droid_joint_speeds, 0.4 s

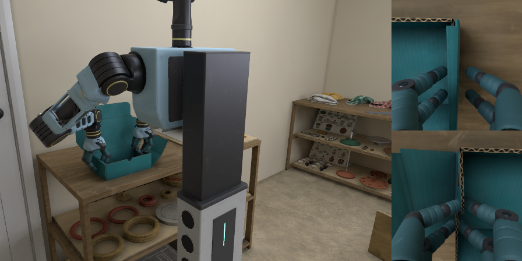R joints 41 27 -62 91 44 -88 -38, 463 -104 54, 7 1 -100, -2 100 1, 0, tips 18 1 122, 19 13 129, -19 6 131, -19 -6 131. L joints 43 30 -65 88 53 -84 -41, 464 120 45, 0 -5 -100, 1 100 -5, 23, tips 18 20 131, 19 -20 131, -19 -21 131, -19 21 131. Torso joints 767. Base. Camera -687 622 565, 70 -65 -28, -68 -73 2

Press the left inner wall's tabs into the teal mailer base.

[0.00, 0.00, 0.00, 0.00, 0.00, 0.00, 0.00, 1.00, 0.000, 0.000, 0.000, 0.000, 0.000, 0.000, 0.000, 0.000, 0.000, 0.000, 0.000, 0.000, 0.03, -0.12, -0.11, -0.13, -0.14, -0.06, 0.06, 0.93, 0.000, -0.019, 0.000, 0.000, 0.017, 0.000, 0.000, 0.013, 0.002, 0.000, -0.012, 0.000, 0.000, 0.000, 0.000, 0.000]
